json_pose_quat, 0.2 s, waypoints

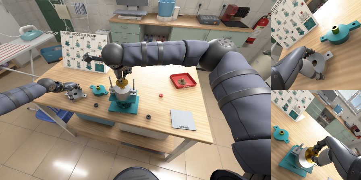R 541 17 221, 1 0 -100, 97 -23 1, 13, tips 15 30 124, 24 58 125, 6 59 125, -10 43 56, -22 42 51. L 638 344 22, 0 0 -100, -97 24 0, 83, tips 16 0 126, 21 -97 127, 4 -97 125, -12 -95 121, -28 -96 107. Base. Head -6 48. Camera 129 -8 585, 67 -7 -74, -11 -99 0
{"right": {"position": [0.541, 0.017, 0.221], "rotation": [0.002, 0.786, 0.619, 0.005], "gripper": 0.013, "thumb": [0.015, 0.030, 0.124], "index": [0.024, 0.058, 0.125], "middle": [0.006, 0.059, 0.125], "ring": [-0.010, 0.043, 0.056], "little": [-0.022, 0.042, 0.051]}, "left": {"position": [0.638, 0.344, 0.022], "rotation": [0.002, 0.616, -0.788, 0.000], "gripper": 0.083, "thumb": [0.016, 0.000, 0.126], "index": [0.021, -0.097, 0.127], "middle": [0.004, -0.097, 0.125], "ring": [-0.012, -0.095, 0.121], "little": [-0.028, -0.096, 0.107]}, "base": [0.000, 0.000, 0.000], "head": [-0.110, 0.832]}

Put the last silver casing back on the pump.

{"right": {"position": [0.541, 0.017, 0.215], "rotation": [-0.001, 0.785, 0.620, -0.002], "gripper": 0.001, "thumb": [0.017, 0.049, 0.118], "index": [0.021, 0.047, 0.122], "middle": [0.006, 0.051, 0.122], "little": [-0.021, 0.041, 0.052]}, "left": {"position": [0.637, 0.343, 0.022], "gripper": 0.068, "thumb": [0.016, -0.028, 0.126], "index": [0.020, -0.084, 0.129], "middle": [0.004, -0.084, 0.125], "ring": [-0.012, -0.094, 0.121]}, "head": [-0.097, 0.828]}
